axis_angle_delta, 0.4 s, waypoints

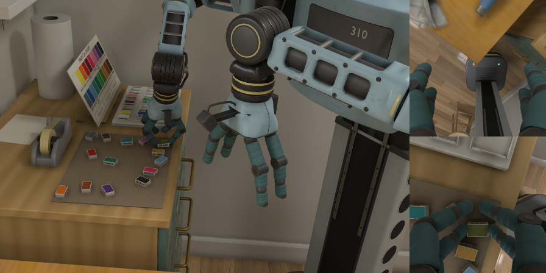R 289 -368 827, -12 -28 -95, -92 39 0, 6, tips 19 -13 129, 19 9 127, -19 21 131, -19 -21 131. L 431 93 1027, 0 0 -100, 0 -100 0, 112, tips 19 66 131, 19 -66 131, -19 -66 131, -19 66 131. Base. Camera 872 551 1446, -54 -68 -49, -80 59 6

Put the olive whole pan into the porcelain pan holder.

right position: -2.4 -5.4 3.4; rotation: 0.06 0.90 -0.43 0.4; gripper: 2.5; thumb: 0.0 -0.7 0.3; index: 0.0 1.1 0.4; middle: 0.0 0.0 0.1; ring: 0.0 0.1 0.1
left position: 0.0 0.0 0.0; rotation: -0.60 -0.80 0.06 0.1
base: 0.0 0.0 0.0
